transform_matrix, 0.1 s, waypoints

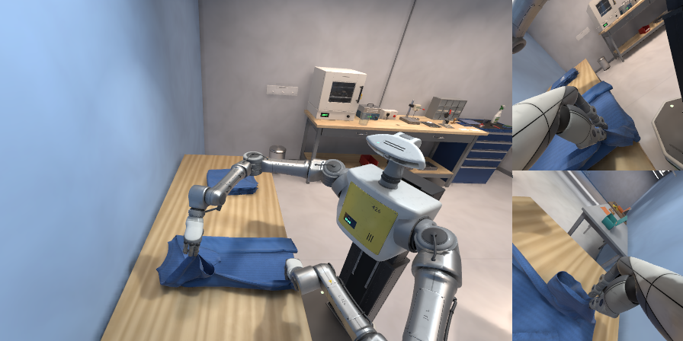R 752 -240 195, 17 -7 -98, 38 92 0, 0, tips 17 44 135, 26 57 136, 6 53 136, -11 51 131. L 379 -45 75, -5 -14 -99, 37 92 -15, 0, tips 17 -42 135, 26 -52 135, 4 -51 135, -11 -50 131. Base. Camera 854 423 963, -41 -76 -50, -90 44 7
right matrix: -0.910 0.381 0.167 0.752 0.374 0.925 -0.070 -0.240 -0.181 -0.001 -0.984 0.195; gripper: 0.000; thumb: 0.017 0.044 0.135; index: 0.026 0.057 0.136; middle: 0.006 0.053 0.136; ring: -0.011 0.051 0.131
left matrix: -0.926 0.374 -0.053 0.379 0.378 0.916 -0.137 -0.045 -0.002 -0.147 -0.989 0.075; gripper: 0.000; thumb: 0.017 -0.042 0.135; index: 0.026 -0.052 0.135; middle: 0.004 -0.051 0.135; ring: -0.011 -0.050 0.131
base: 0.000 0.000 0.000

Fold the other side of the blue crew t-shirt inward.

right matrix: -0.907 0.374 0.195 0.742 0.365 0.928 -0.082 -0.265 -0.211 -0.003 -0.977 0.191; thumb: 0.019 0.060 0.129; index: 0.023 0.045 0.132; middle: 0.006 0.045 0.132; ring: -0.011 0.052 0.132
left matrix: -0.926 0.375 -0.043 0.373 0.378 0.921 -0.100 -0.059 0.002 -0.109 -0.994 0.080; thumb: 0.022 -0.076 0.118; index: 0.019 -0.033 0.126; middle: 0.006 -0.042 0.130; ring: -0.011 -0.051 0.132
base: 0.000 -0.001 0.000
